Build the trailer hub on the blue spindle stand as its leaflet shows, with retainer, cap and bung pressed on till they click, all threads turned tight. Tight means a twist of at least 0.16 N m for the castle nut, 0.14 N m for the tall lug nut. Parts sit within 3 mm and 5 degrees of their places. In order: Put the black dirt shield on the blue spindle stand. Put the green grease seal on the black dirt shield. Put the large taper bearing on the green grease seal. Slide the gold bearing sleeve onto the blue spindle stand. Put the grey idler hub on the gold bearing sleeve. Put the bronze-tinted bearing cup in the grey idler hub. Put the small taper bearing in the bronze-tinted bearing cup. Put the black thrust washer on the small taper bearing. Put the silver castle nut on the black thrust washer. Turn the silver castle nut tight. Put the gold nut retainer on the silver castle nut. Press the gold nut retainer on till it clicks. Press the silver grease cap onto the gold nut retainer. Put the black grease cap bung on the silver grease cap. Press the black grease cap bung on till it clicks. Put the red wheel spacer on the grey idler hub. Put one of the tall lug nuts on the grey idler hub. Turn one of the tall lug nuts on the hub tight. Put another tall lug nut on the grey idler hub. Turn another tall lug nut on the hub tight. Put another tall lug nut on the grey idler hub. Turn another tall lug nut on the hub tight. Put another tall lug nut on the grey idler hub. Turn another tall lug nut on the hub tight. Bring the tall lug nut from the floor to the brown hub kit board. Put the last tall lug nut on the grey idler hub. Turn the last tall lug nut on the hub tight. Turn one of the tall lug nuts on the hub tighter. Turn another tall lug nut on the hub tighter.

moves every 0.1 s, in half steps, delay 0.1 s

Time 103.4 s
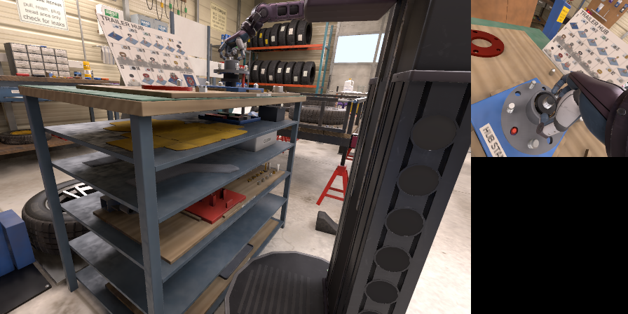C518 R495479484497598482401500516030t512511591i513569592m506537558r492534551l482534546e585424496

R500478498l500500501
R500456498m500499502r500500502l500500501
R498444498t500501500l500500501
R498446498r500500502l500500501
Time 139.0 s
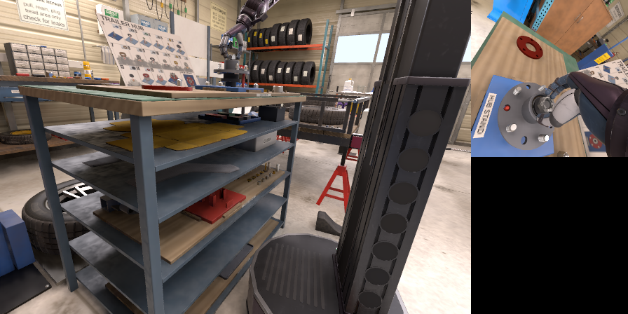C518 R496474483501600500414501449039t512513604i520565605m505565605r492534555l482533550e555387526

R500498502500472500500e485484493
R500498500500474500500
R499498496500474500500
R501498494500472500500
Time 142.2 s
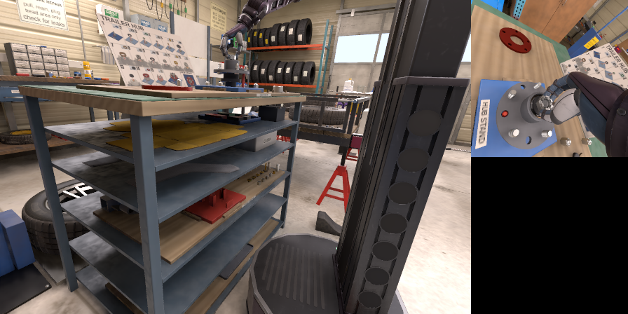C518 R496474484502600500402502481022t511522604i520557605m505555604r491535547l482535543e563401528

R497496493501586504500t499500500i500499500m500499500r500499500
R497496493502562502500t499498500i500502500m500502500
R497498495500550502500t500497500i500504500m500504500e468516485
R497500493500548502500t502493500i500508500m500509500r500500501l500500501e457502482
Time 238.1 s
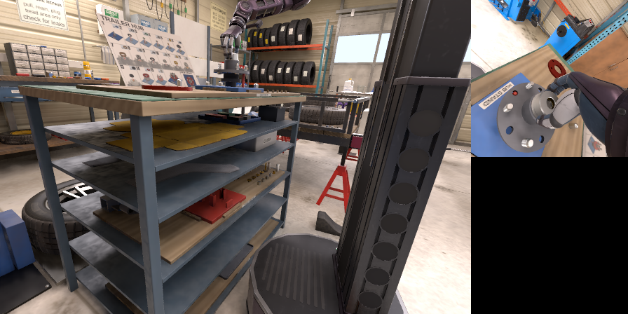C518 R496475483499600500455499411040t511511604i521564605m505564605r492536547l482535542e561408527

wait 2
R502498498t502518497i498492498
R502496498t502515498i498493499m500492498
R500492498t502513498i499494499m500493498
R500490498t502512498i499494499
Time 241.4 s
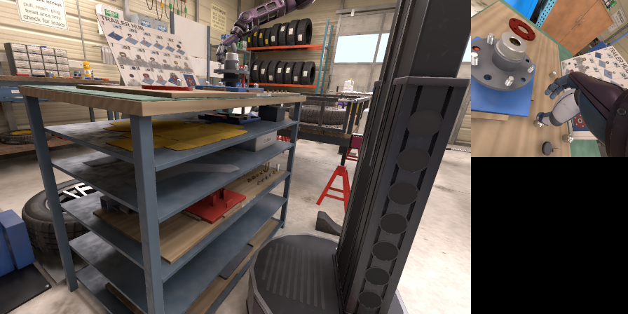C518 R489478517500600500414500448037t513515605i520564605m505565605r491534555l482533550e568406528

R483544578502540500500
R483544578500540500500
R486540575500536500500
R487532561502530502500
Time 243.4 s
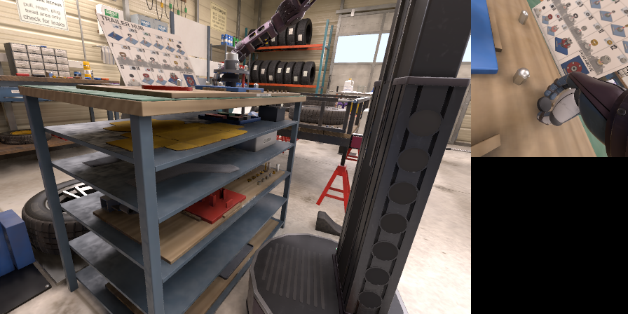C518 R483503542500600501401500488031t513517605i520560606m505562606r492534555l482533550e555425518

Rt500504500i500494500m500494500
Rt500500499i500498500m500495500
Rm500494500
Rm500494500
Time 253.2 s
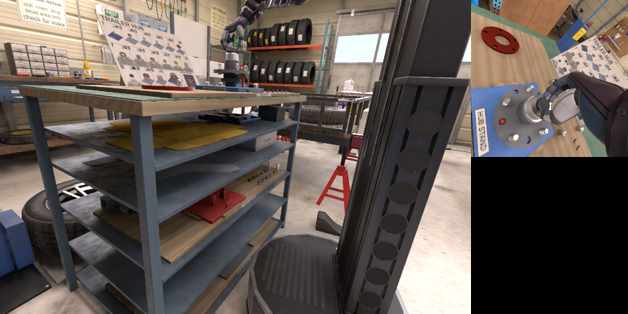C518 R495469483500600501401500489020t513522604i520555605m505555604r492534551l482533546e566402529

Rl500501499
Rm500499500
Rr500501499l500501499
Rt500502500
Rt500499500i500501500m500500499r500499500l500500501
Rt500498500i500502500m500502500r500499501l500499501
Rt500496500i500505500m500505500
R500500498
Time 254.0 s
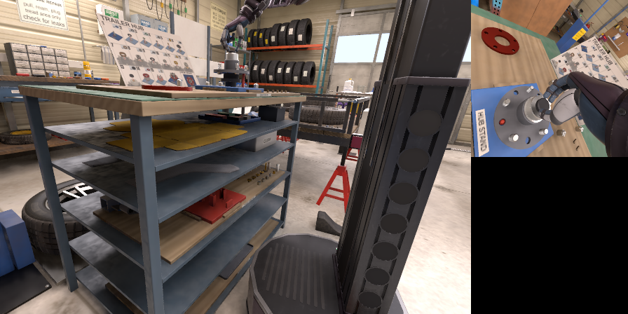C518 R495468483500600501401500489022t512522603i520556604m505557604r492534549l482534545e566402529

Rt500497500
Rm500502500
Rt500498501i500502501m500502501r500500502l501499502
R499484496500502500500t500498501i500503501m500503501r500500503
R496460489t500498501r500500503l501499502e496478501
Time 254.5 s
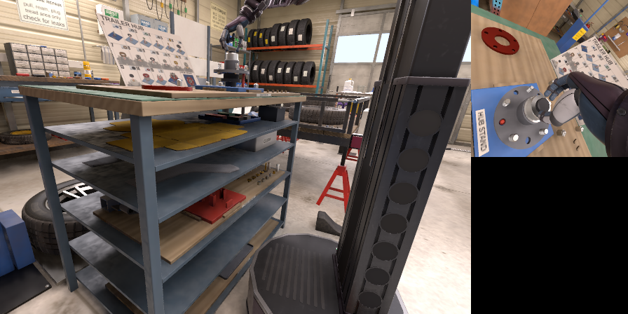C518 R495468483500600500401500489030t512518604i520560605m506561605r492534551l482533546e566402529

R487458466500504500500t501491500i500508500m500508500r499500503e471482494
R473488435500508500500i500508500l500500501e433504479
R460522412500514500500m500506500r500500502l500500502
R456540402500514500500
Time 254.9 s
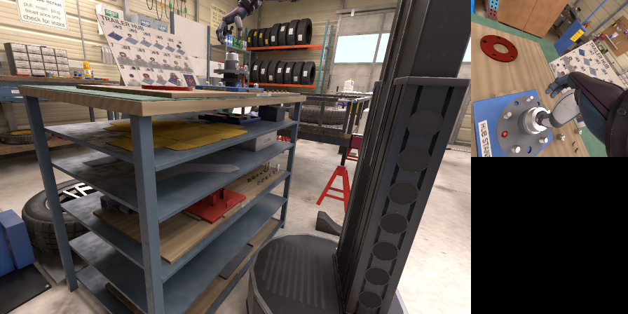C518 R492464476500600500400500493045t513510604i520568605m506568605r491534554l482532548e560400527

R456546400500514500500t500499500
R459546403500514500500l500500501
R460546401500514502500e412552424
R458546401500514502500e418550415
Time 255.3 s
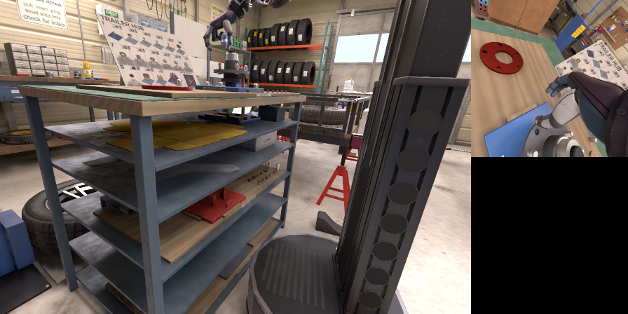C518 R484472458501600500400501502048t513509604i520570605m506570605r492534555l482532550e541409517

R458548401500514502500e426550408
R458546403500514500500e437550405
R459546403500514500500e444548400
R460544401500514502500e453546396
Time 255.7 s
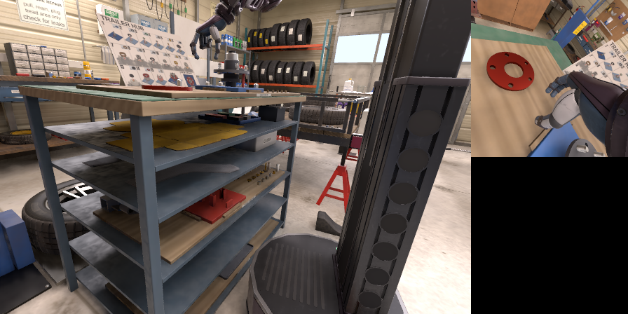C518 R475481440501600500401501512048t513509604i520570605m506570605r492534555l482532550e527419500

R461544404500514502500e460540393
R461544406502514502500
R464538419502512500500
R473530435500510502500
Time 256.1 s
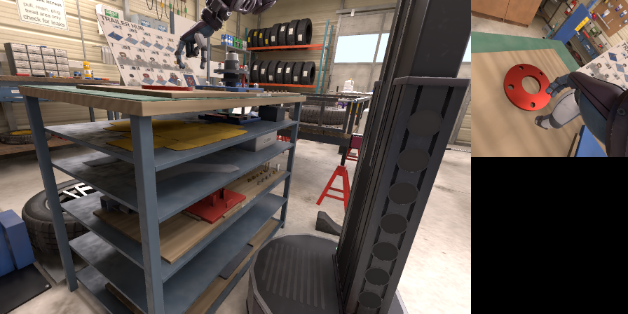C518 R467490422500600500402500521048t513509604i520570605m506570605r492534555l482532550e518427480

R484518460500506502500
R494508482
hold
hold
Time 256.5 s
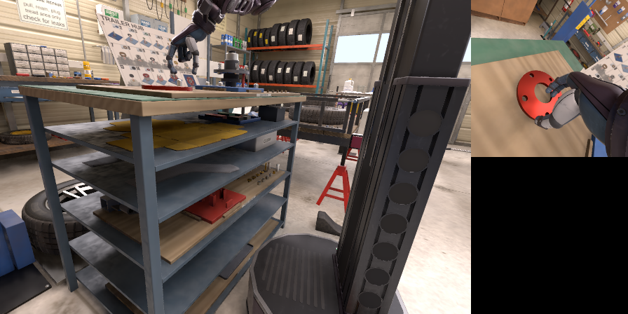C518 R464493415500600500403500524048t513509604i520570605m506570605r492534555l482532550e517430468

hold
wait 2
R502500500
hold
hold
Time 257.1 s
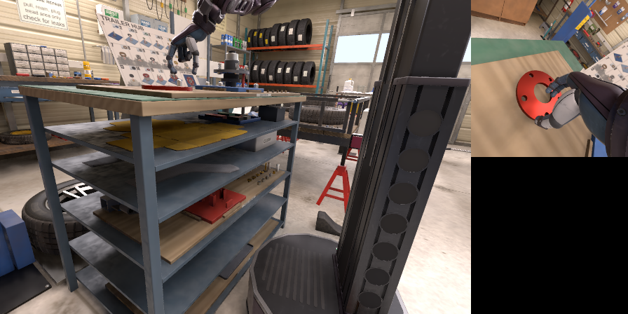C518 R464493415500600500403500524048t513509604i520570605m506570605r492534555l482532550e517430469

hold
R498522500
R498544500
R500558498
R500552498e508518481
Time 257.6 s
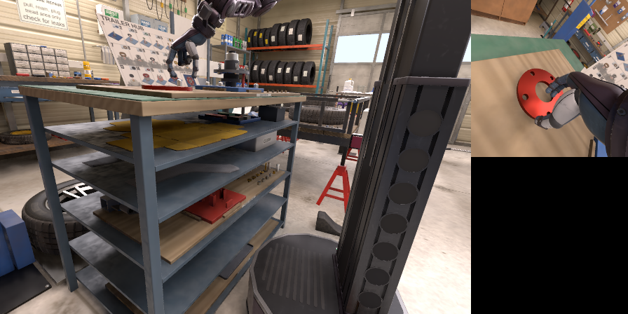C518 R464497416500600500403500524048t513509604i520570605m506570605r492534555l482532550e518432467

R500534498e504510489
hold
hold
Rt500506500i500495500m500495500
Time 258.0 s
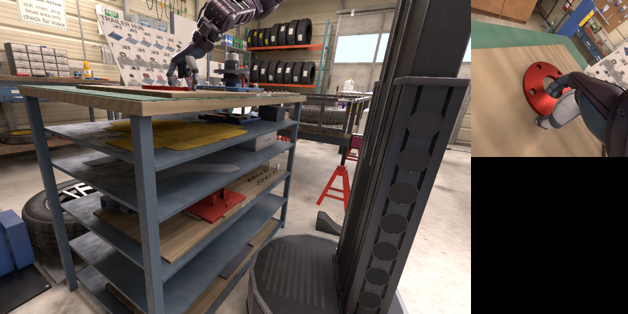C518 R464504416500600500403500524048t513509604i520570605m505570605r492534555l482532550e519435465

hold
Ri500495500
Rt500505500i500495500m500495500
Ri500495500m500495500
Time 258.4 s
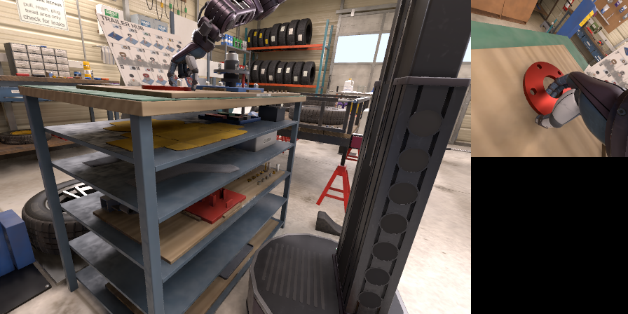C518 R464504415500600500403500524042t512511604i520566605m505565605r492534555l482532550e519435465

Rt500505500m500501500
Ri500498500m500498500
Rt501513498i499494499m500494498r500500499l500501499
Rt502522496i499490498m499490497r500500498l501500498
Rt502522495i499489498m499490497l501500498
Rt502523494i499487497m499488497r500500498l501500498
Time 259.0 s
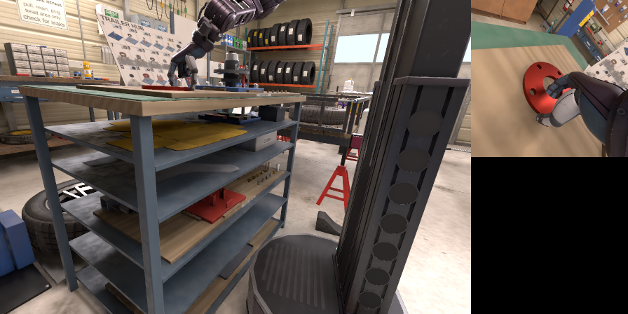C518 R464504415500600500403500524037t512514604i520563605m506563605r492534554l482533549e519435465

Rr500500498l500500498
Rr500500498l500500498
Rt502523495r500500498l500500498
hold
Rr500500498l500501498
R502486500500498500500
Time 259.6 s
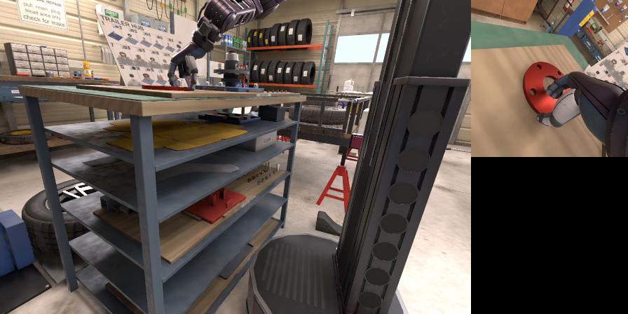C518 R464504415500600500403500524036t512514604i520562605m505563605r492534550l482533545e519435465

R505460503r500500498
R511438515501488504500
R523434534502476509500
R535442548502466511500r499501499l500501499
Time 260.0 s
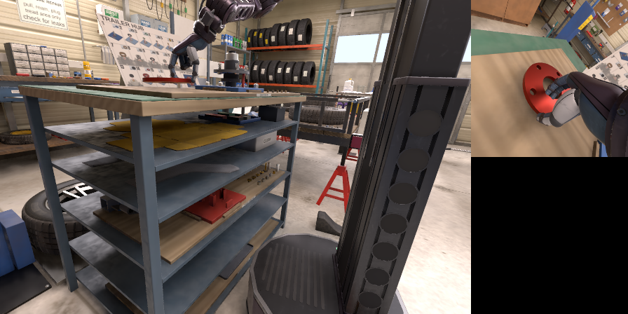C518 R465497417499600500402499519036t512514604i520563605m505563605r492534548l482534544e518432469

R541452556501462513500e521460603
R541458558499460514500e528460600
R541462558499460514500e536460598
R543464556499460514500r500501499e545464596
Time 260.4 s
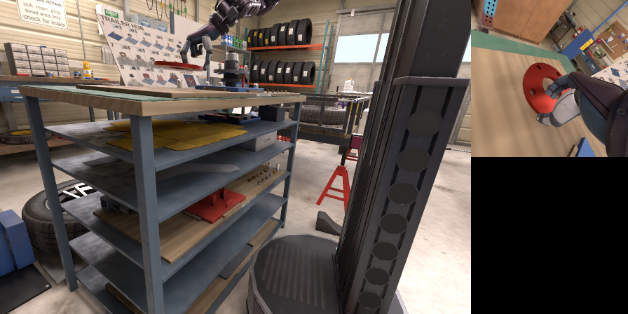C518 R472488428491600499401491495036t512514604i520562605m505563605r491535548l482535543e521425488

R543462558497460514500e554462593
R546462561497462514500e564460594
R546458563495466515500e571460587
R547458565495474515500e579462580
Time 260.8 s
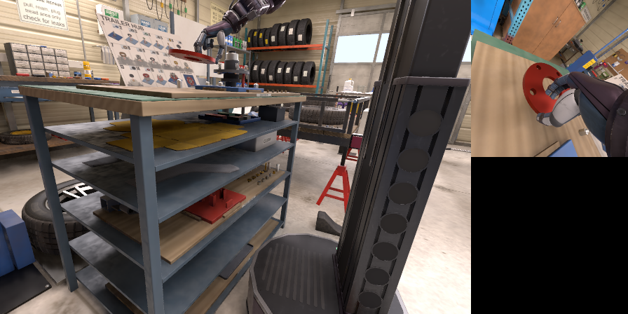C518 R480481439483598494406482470036t512514604i520562605m505563605r491536547l482535543e531418505

R547458565495480515500
R547460565495486515500
R546460563493492515500
R546460563493500515500
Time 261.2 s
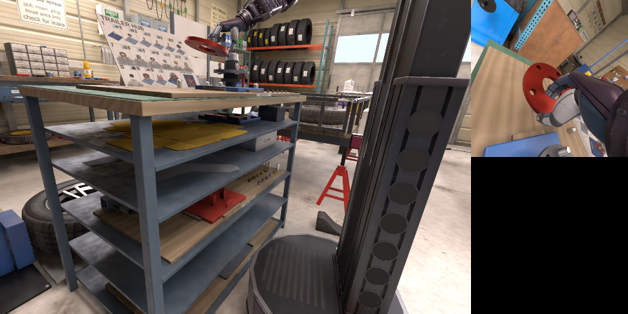C518 R488474452474596488413472460036t512514604i520562605m505563605r491536547l482535543e547412520

R546460563493508513500
R548460563495516513500
R548460563495522515500
R548460563495526515500
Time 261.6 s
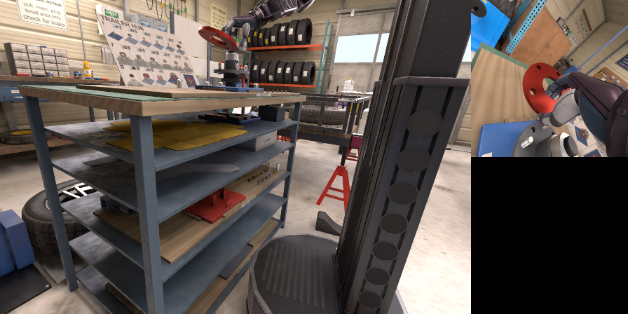C518 R497466464465593487414463466036t512514604i520562605m505563605r491536547l482535543e566409527

R546462561495528515500
R546468563497530516500
R548478563496532518500
R543504558497528516500
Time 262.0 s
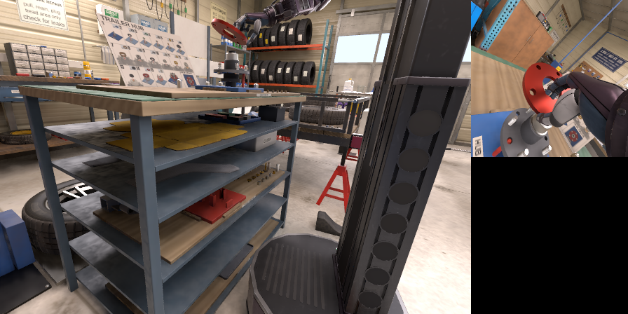C518 R505460477454588492413453484036t512514604i520562605m505563605r491536547l482535543e585406530

R530538539497520512500
R516562522501512506500e493522496
R505572507e474532496
R500556500
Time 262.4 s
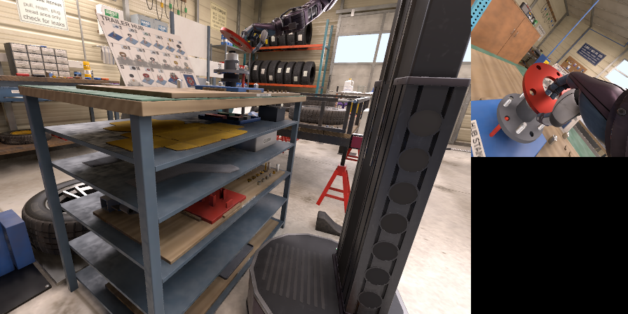C518 R511467484448585497415448495036t512514604i520562605m505562605r491536547l482535543e593406529

R501532496
hold
hold
hold
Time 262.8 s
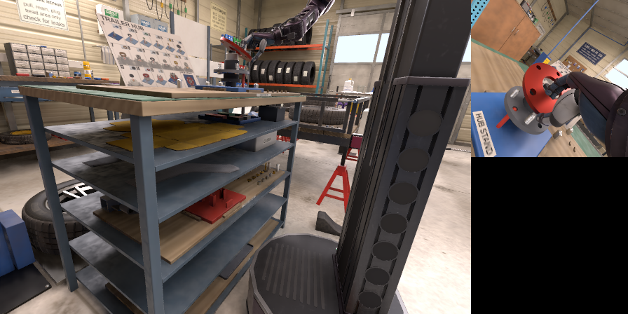C518 R511473484448585497415448495036t512514604i520562605m505562605r491536547l482535543e589409529

R500498498500500502500
hold
R498502498
R498512498500498500500
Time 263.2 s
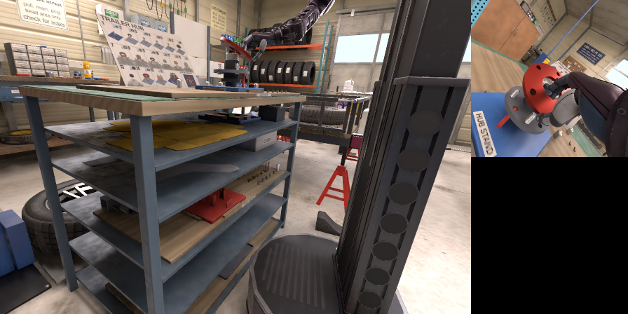C518 R511473484447585497415447495036t512514604i520562605m505562605r491536547l482535543e589409529

R498520498
R498524498
R498520498t500512498i499494499m500494498
Rt500501500i500499500m500499500
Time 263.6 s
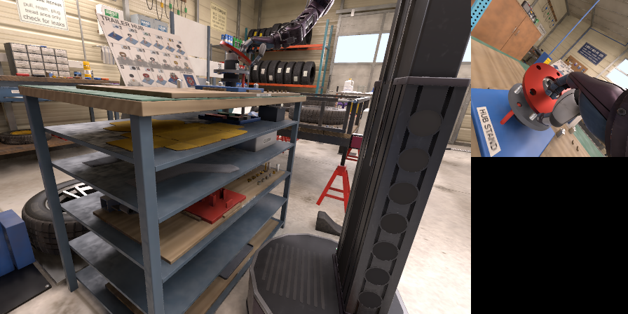C518 R510477484448585496415447495036t512514604i520562605m505563605r491536547l482535543e588411528

Rt500498500i500502500m500502500
Rt500496500i500504500m500504500
Ri500504500m500504500
R500500498
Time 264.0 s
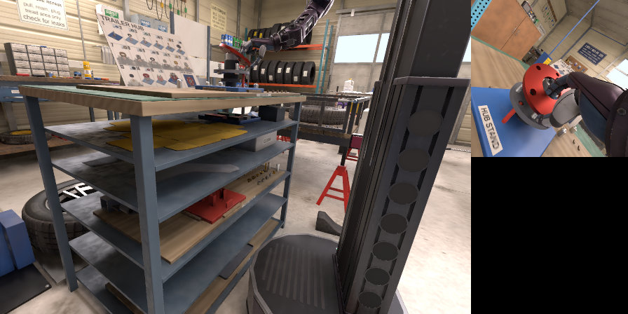C518 R510478484447585496415447495042t512511605i520565605m505566606r491536547l482535543e587412528

Rr500500503l500500502
Rt501501500r500499503l500499503
Rr500498506l500498505
Rr500500503l500499503
Rt500501500r500500503l500500503
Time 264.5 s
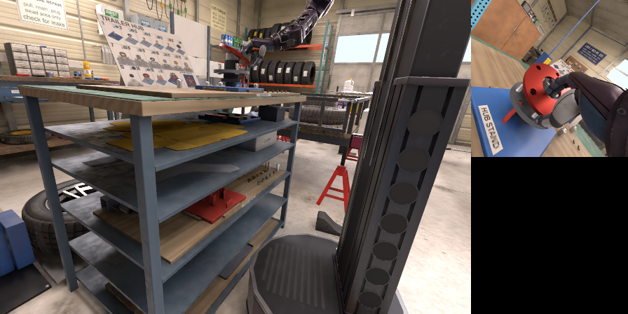C518 R511478484447585496415447495045t513510605i520567605m505568606r491534551l482533546e588412528

hold
Rr500500502
Rl501500501
Rr500500501
R498500498
Rr500499501
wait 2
R503490497
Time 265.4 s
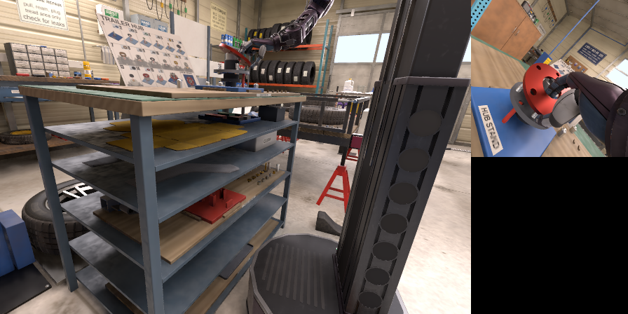C518 R510478484447585496415447495044t513511605i520567605m505568606r492534555l482533549e587412528

R507480497t500505500i500495500m500494500
R509466498
R507458497t500505500i500495500m500494500
R502446498t500501500i500499500m500499500
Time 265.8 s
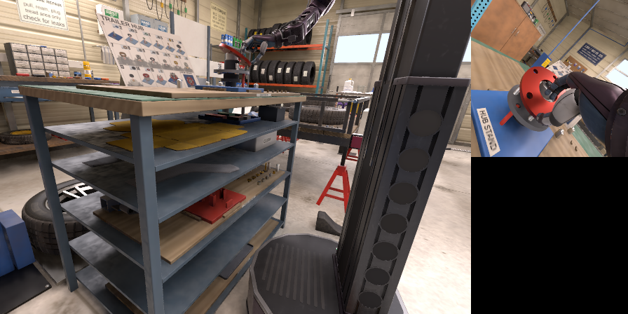C518 R512474484447585497415447495035t513515605i520563605m505562606r492534555l482533549e589410529

R500440498t500505499i500497500m500497499r500500499
R498438498t500502500i500499500m500499500r500501500
R497446497500500498500t500504499i500497499m500497499r500500499
R474462496502500492500t500503500i500495500m500496500r500500501
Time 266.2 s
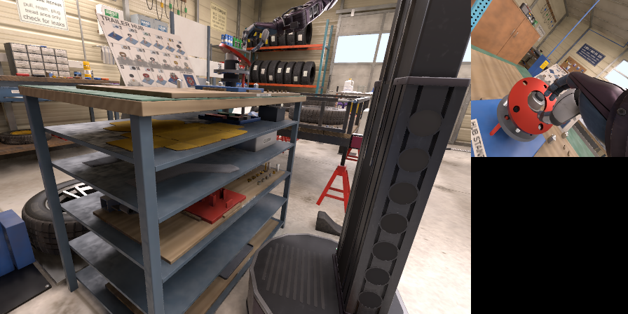C518 R512463484447585496415447495030t513518604i520561605m505560605r492534555l482533549e594405529

R448480495501500486500t500504500m500495500
R417488494500500480500i500496500m500496500
R401490493502500474500t500503500i500495500m500496500e403502504
R397488492502500472500t500503500
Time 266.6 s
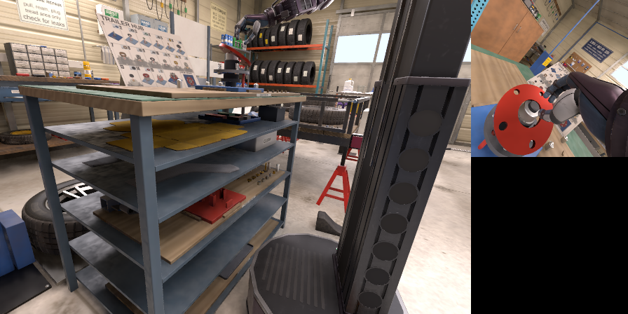C518 R502459484456590497410456495020t513522604i520555605m505555605r492534556l482533550e589404530

R406492490502500472500t500504500
R432506492502500480500t500499500
R459518493501500488500t500505499i500497499m500497499r500500499
R484518497t500502500i500501500m500499500
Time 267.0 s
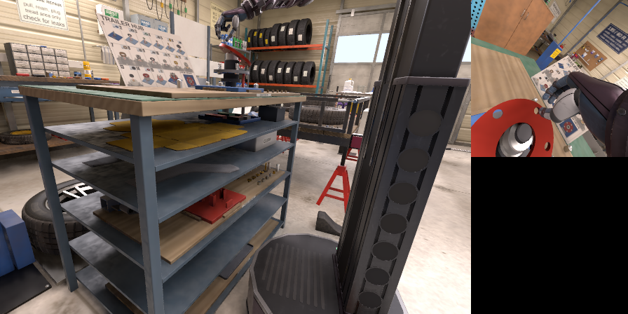C518 R486459483471596498405471494015t513524604i520552605m505552605r492534556l482533550e569403529

Rt500504499i500498499m500498499
Rt500508498i499496499m500496499r500500498l500500498
Rt500501500i500499500m500499500r500500501l500499500
Rt500504499i500499500m500498500r500500499l500500499
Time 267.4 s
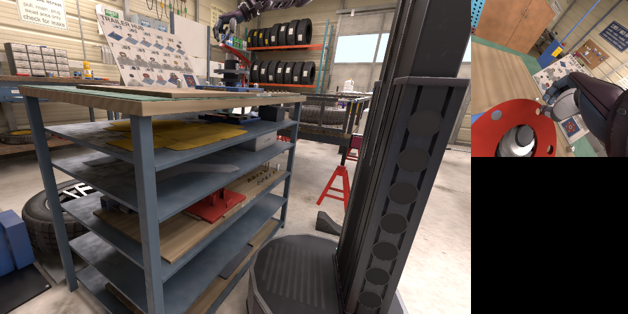C518 R485461483472596498404472494005t513531603i519549604m505549604r492534554l482533549e567404529

R498504498502500498500t500495502i501504501m500504501r500500501l500500501
R497512497m500503501l500500501
R495518497
R493520496500502498500
R493514496
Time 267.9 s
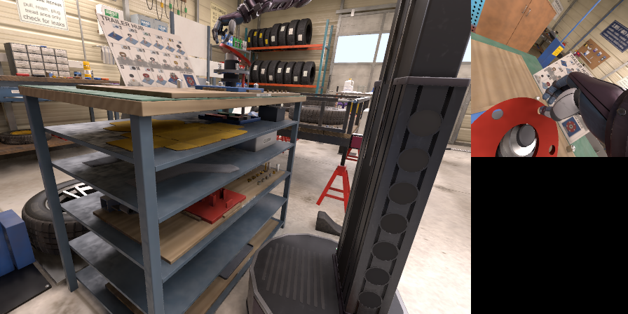C518 R484463483473596498404473494012t513527605i520552605m505552605r492534555l482533550e566405528

R497508497
hold
hold
Rt500506500i500495500m500495500
hold
